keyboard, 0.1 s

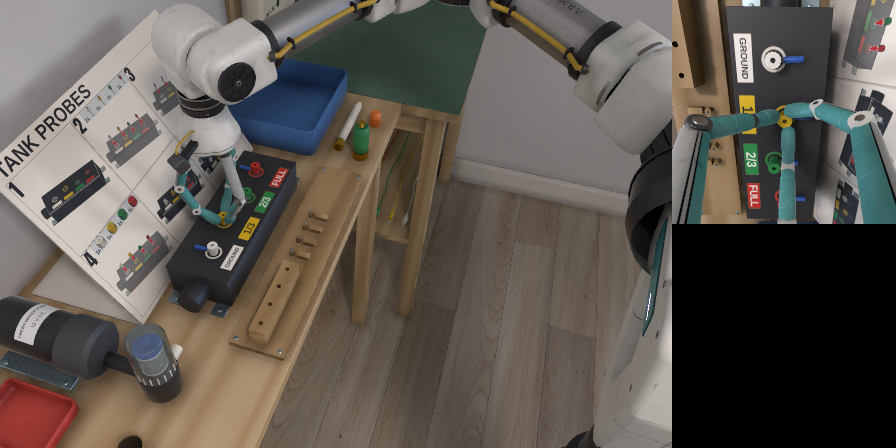R -167 662 632, 0 100 0, -67 0 74, 12, tips 0 -12 199, 14 -1 199, -7 10 199. Base. Camera 741, 1 73 68, 100 -1 0

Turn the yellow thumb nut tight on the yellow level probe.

> z2 thumb 0 -1 0 index 1 1 0 middle -1 1 0
